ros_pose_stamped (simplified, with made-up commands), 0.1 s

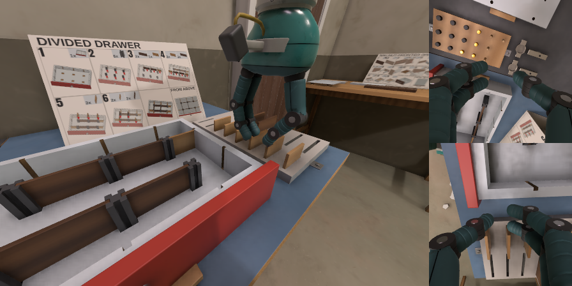R 331 -215 88, 2 0 -100, 99 16 2, 16, tips 0 -17 146, 12 16 147, -12 16 147. L 393 366 234, 0 -1 -100, 91 41 0, 31, tips 0 25 145, 12 -23 147, -12 -23 147. Base. Head -30 30. Camera 186 -46 190, 75 -44 -50, -50 -86 0
right_pose: {position: {x: 0.3305, y: -0.2153, z: 0.0876}, orientation: {x: 0.647, y: 0.762, z: 0.007, w: 0.010}}
right_gripper: {position: 0.0157}
right_thumb: {thumb_x: 0.0000, thumb_y: -0.0170, thumb_z: 0.1457}
right_index: {index_x: 0.0115, index_y: 0.0159, index_z: 0.1465}
right_middle: {middle_x: -0.0115, middle_y: 0.0157, middle_z: 0.1469}
left_pose: {position: {x: 0.3927, y: 0.3664, z: 0.2342}, orientation: {x: 0.544, y: 0.839, z: -0.003, w: 0.002}}
left_gripper: {position: 0.0307}
left_thumb: {thumb_x: 0.0000, thumb_y: 0.0246, thumb_z: 0.1454}
left_index: {index_x: 0.0115, index_y: -0.0233, index_z: 0.1468}
left_middle: {middle_x: -0.0115, middle_y: -0.0230, middle_z: 0.1467}
base: {forward: 0.0000, left: 0.0000, turn_left: 0.000}
head: {pan: -0.528, tilt: 0.524}

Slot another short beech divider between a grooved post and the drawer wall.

right_pose: {position: {x: 0.3228, y: -0.2641, z: 0.0856}, orientation: {x: 0.647, y: 0.762, z: 0.004, w: 0.009}}
right_gripper: {position: 0.0156}
right_thumb: {thumb_x: 0.0000, thumb_y: -0.0168, thumb_z: 0.1458}
right_index: {index_x: 0.0115, index_y: 0.0164, index_z: 0.1465}
right_middle: {middle_x: -0.0115, middle_y: 0.0155, middle_z: 0.1468}
left_pose: {position: {x: 0.3926, y: 0.3663, z: 0.2343}, orientation: {x: 0.544, y: 0.839, z: -0.003, w: 0.002}}
left_gripper: {position: 0.0311}
left_thumb: {thumb_x: 0.0000, thumb_y: 0.0251, thumb_z: 0.1454}
left_index: {index_x: 0.0115, index_y: -0.0243, index_z: 0.1468}
left_middle: {middle_x: -0.0115, middle_y: -0.0240, middle_z: 0.1466}
base: {forward: 0.0001, left: -0.0001, turn_left: 0.000}
head: {pan: -0.526, tilt: 0.524}
